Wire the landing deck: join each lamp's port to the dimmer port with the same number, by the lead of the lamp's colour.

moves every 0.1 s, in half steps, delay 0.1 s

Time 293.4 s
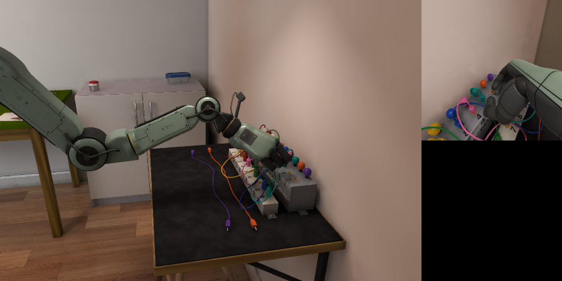C522 R548599468558572537555498416010t522536628i523577630m508552590r486548580e416588453

R439464519497482503500
R423482539495472503500
R414492551493468502500
R412496557495466505500
R414496558495466505500
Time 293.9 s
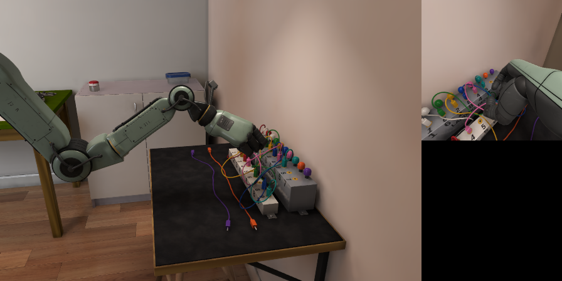C522 R529594477548575545571496430010t522536628i523577630m508552590r486548580e406595452

R417498556495466505500
R424504558495464505500
R433510563495464505500
R445518566495466505500
R455524569495468505500
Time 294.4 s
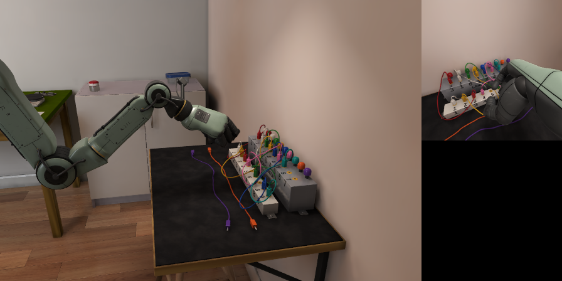C522 R508595494530580552590496456010t522536628i523577630m508552590r486548580e394600452

R467530570495468505500
R477538570495468505500
R488544575495468503500
R496550578495468503500
R502554577495470503500
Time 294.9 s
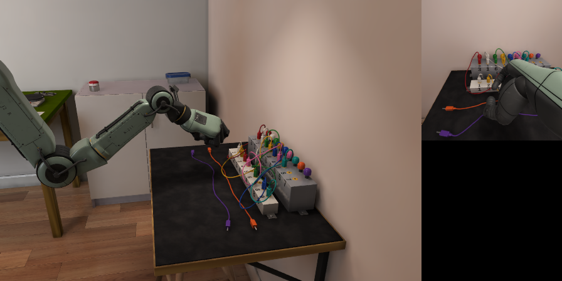C522 R500605514511584554599497485010t522536628i523577630m508552590r486548580e392600454

R506554578495470503500
R505554580495470503500
R505550574495472503500
R503532544498484501500
hold
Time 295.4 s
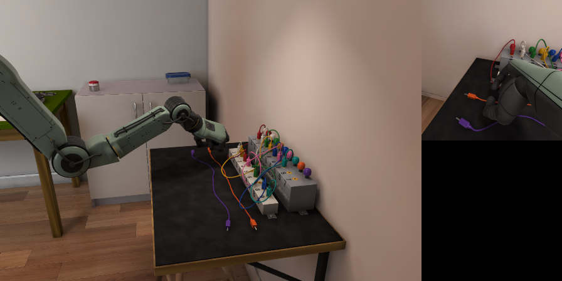C522 R500620534493587550599500512010t522536628i523577630m508552590r486548580e400596461

hold
R501498498
R501502504
R498514524
R494524544
